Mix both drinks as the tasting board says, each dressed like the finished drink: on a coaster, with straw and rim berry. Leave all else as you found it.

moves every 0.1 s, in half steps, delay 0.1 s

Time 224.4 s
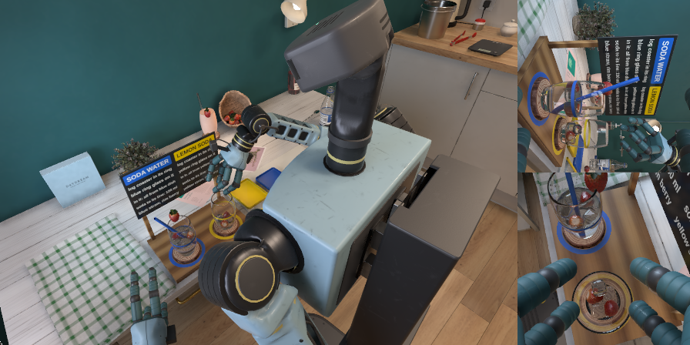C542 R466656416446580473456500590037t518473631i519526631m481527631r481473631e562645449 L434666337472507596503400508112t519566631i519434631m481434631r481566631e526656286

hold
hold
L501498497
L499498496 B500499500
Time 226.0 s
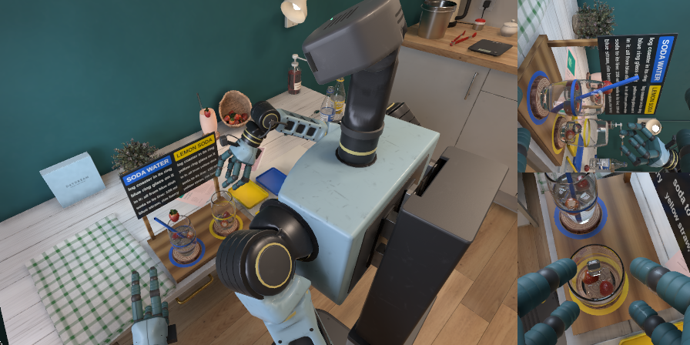C542 R473656421446580473456500590037t518473631i519526631m481527631r481473631e568645454 L434666338472507596503400508112t519566631i519434631m481434631r481566631e526658287

L477498477 B498487500
L477500477 B498486500
L476498475 B498485500
L474498476 B499485500
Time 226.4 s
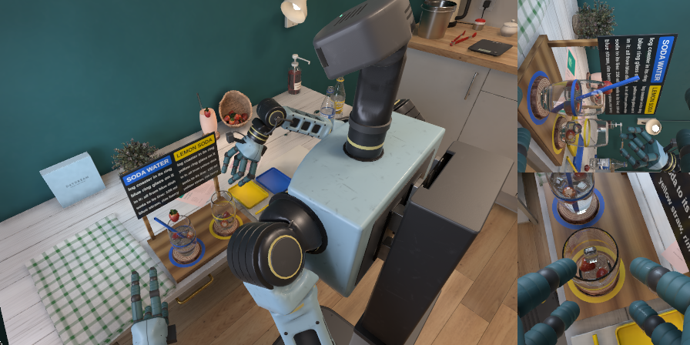C542 R478656425446580474456500590037t518473631i519526631m481527631r481473631e574645459 L434666337472507596503400508112t519566631i519434631m481434631r481566631e526659289

L474498476 B499484500
L470500474 B498484500
L471500471 B498483500
L471498471 B498483499
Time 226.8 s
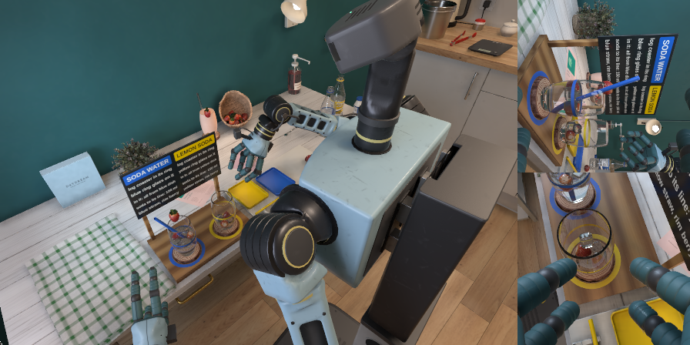C542 R482656430446580473456500590037t518473631i519526631m481527631r481473631e578645462 L434666338472507596503400508112t519566631i519434631m481434631r481566631e526660291

L471498471 B498482499
L469498473 B498483500
L471498471 B498482500
L470500470 B498482500
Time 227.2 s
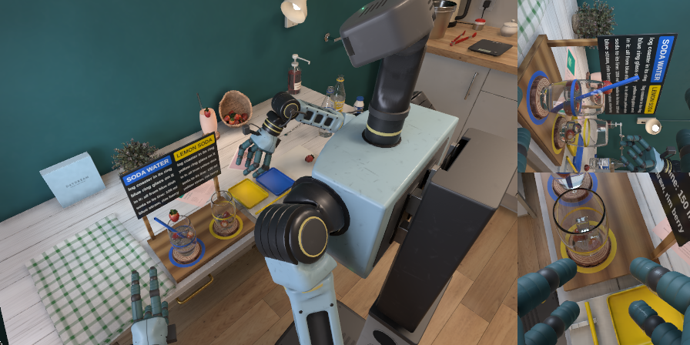C542 R488656434446580473456500590037t518473631i519526631m481527631r481473631e583645467 L434666338472507596503400508112t519566631i519434631m481434631r481566631e525660293

L471498471 B498482499
L469498473 B499482500
L468498471 B498482500
L469500473 B498482500
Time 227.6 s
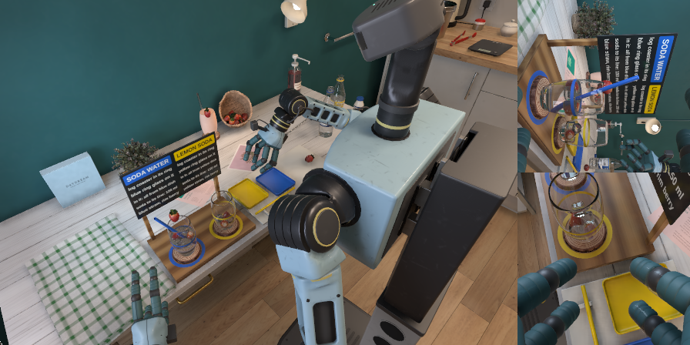C542 R494656439446580474456500590037t518473631i519526631m481527631r481473631e589645472 L434666338472507596503400508112t519566631i519434631m481434631r481566631e525660296

L471498471 B498483499
L471498471 B499483500
L470498474 B498483500
L470498474 B498483500
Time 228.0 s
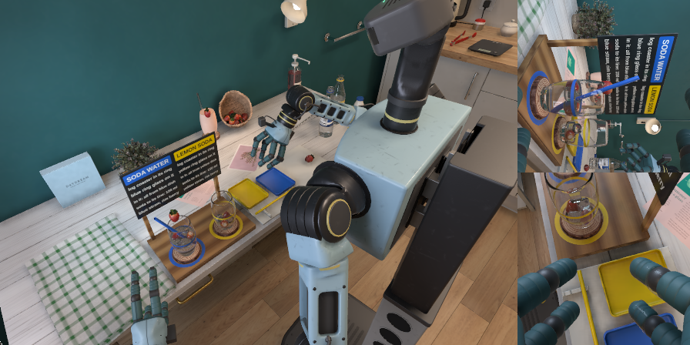C542 R499656444446580474456500590037t518473631i519526631m481527631r481473631e595645476 L434666338472507596503400508112t519566631i519434631m481434631r481566631e524659299

L473498475 B498484499
L475498474 B499485500
L474498476 B498485500
L474498476 B498485500
